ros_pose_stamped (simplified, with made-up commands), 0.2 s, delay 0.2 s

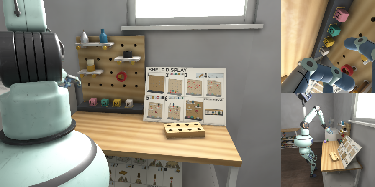R 474 182 195, 64 -26 -72, 70 -18 69, 53, tips 0 29 102, 32 18 147, -33 18 147. Base. Camera -424 -311 502, 93 15 -33, 15 -99 -2
pose: {position: {x: 0.4740, y: 0.1820, z: 0.1945}, orientation: {x: 0.743, y: 0.555, z: 0.194, w: 0.321}}
gripper: {position: 0.0529}
thumb: {thumb_x: 0.0000, thumb_y: 0.0287, thumb_z: 0.1020}
index: {index_x: 0.0324, index_y: 0.0184, index_z: 0.1468}
middle: {middle_x: -0.0325, middle_y: 0.0184, middle_z: 0.1467}
base: {forward: 0.0000, left: 0.0000, turn_left: 0.000}

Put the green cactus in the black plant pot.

pose: {position: {x: 0.3855, y: 0.2072, z: 0.1186}, orientation: {x: 0.726, y: 0.622, z: 0.182, w: 0.229}}
gripper: {position: 0.0533}
thumb: {thumb_x: 0.0000, thumb_y: 0.0285, thumb_z: 0.1024}
index: {index_x: 0.0328, index_y: 0.0185, index_z: 0.1472}
middle: {middle_x: -0.0325, middle_y: 0.0184, middle_z: 0.1466}
